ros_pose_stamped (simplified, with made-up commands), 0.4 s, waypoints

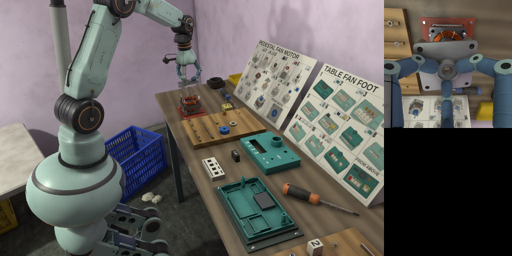R 408 279 155, 0 0 -100, 49 87 0, 28, tips 0 -23 132, 20 9 132, -19 9 132. Base. Camera 107 -934 633, 20 84 -50, 95 -29 -9
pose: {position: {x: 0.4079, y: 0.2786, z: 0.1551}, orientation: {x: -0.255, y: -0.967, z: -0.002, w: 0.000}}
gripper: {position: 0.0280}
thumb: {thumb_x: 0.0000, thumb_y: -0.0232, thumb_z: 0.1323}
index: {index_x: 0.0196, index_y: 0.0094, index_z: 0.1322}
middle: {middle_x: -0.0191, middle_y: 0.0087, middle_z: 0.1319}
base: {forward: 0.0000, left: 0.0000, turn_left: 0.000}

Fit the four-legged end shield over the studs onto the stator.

pose: {position: {x: 0.4073, y: 0.2789, z: 0.1460}, orientation: {x: -0.255, y: -0.967, z: -0.002, w: 0.000}}
gripper: {position: 0.0134}
thumb: {thumb_x: 0.0000, thumb_y: -0.0101, thumb_z: 0.1233}
index: {index_x: 0.0052, index_y: -0.0013, index_z: 0.1212}
middle: {middle_x: -0.0056, middle_y: -0.0008, middle_z: 0.1221}
base: {forward: 0.0001, left: -0.0002, turn_left: 0.000}
